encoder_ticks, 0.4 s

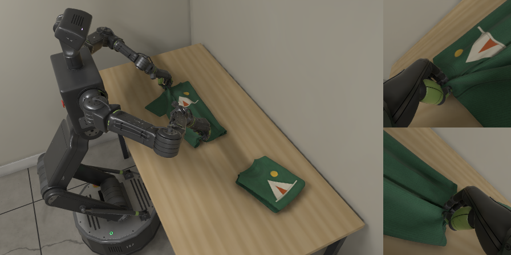R joints 87 57 -114 117 35 -56 83, 474 -224 39, 1 1 -100, 100 1 1, 0, tips 18 50 120, 22 60 126, 4 53 124, -12 51 122, -28 53 109. L joints 64 55 -88 122 30 -70 78, 453 189 37, 1 -1 -100, -100 -1 -1, 0, tips 15 -45 121, 16 -60 125, 3 -58 124, -12 -54 122, -28 -56 110. Torso joints 409. Base. Camera -6 -1287 1261, 27 65 -71, 91 -41 -3
3037,2691,756,3380,2447,1411,2994,0,18,50,120,22,60,126,4,53,124,-12,51,122,-28,53,109,2776,2671,1052,3431,2394,1250,2935,0,15,-45,121,16,-60,125,3,-58,124,-12,-54,122,-28,-56,110,409,0,0,2048

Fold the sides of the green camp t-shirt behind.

3091,2680,766,3354,2530,1410,2940,0,22,79,101,19,33,114,5,44,119,-12,52,122,-28,53,109,2824,2658,1082,3402,2467,1237,2886,0,21,-78,100,20,-36,114,4,-48,120,-12,-54,122,-28,-56,110,408,0,0,2048
